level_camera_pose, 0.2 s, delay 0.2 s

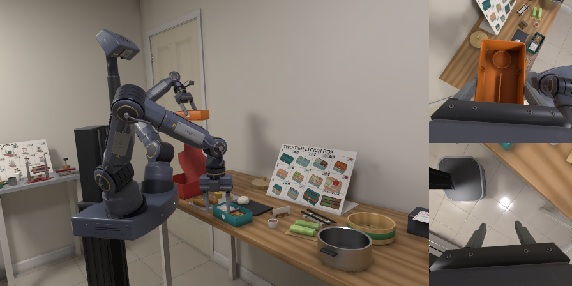R -9 398 1002, 0 100 -1, 98 0 -18, 64. L -139 95 1726, 40 89 -21, -46 0 -89, 96. Base. Camera 559, -1 16 99, 100 5 0
R498600500500600499598500482064 L465524681540589479454500411096 B500500500

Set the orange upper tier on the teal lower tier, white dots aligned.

R498600500500600500598500482064 L465524681540589479454500411093 B479524627
